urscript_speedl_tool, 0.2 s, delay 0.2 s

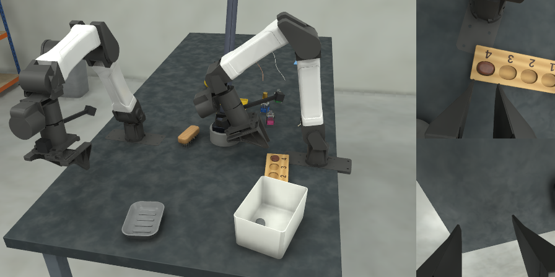R -369 592 886, 2 100 -5, 95 -3 -32, 75. L 145 643 1043, 41 91 -8, -18 -1 -98, 33. Camera 1561, -2 51 86, 100 4 0

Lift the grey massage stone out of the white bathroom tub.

speedl(in_tool([0.000, 0.000, 0.000, 0.00, 0.00, 0.00]), a=5) # right
rq_move(0) # right
speedl(in_tool([0.024, 0.009, -0.112, -0.10, -0.69, -0.07]), a=5) # left
rq_move(143) # left
